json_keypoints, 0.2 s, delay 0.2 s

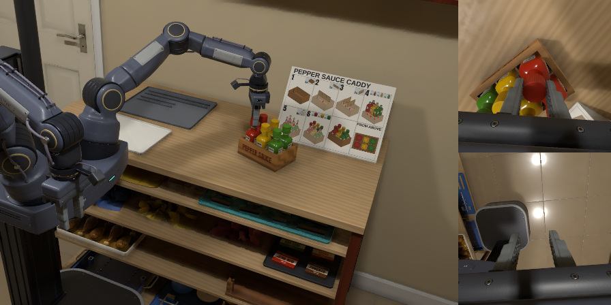R 350 -330 241, 0 0 -100, 0 -100 0, 40. L 480 547 144, 0 0 -100, -47 88 0, 30. Base. Camera 984 -1031 962, -30 81 -50, 92 39 7
{"right": {"points": [350.6, -330.5, 361.5, 350.2, -300.5, 241.5, 350.1, -360.4, 241.4]}, "left": {"points": [479.2, 547.1, 264.4, 467.8, 568.8, 144.3, 491.4, 524.8, 144.5]}, "base": [0.0, 0.0, 0.000]}

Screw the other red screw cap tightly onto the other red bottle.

{"right": {"points": [350.5, -330.3, 361.5, 350.2, -300.4, 241.5, 350.1, -360.3, 241.5]}, "left": {"points": [479.3, 547.4, 264.3, 464.7, 574.5, 144.3, 494.0, 519.9, 144.4]}, "base": [0.1, 0.0, 0.000]}
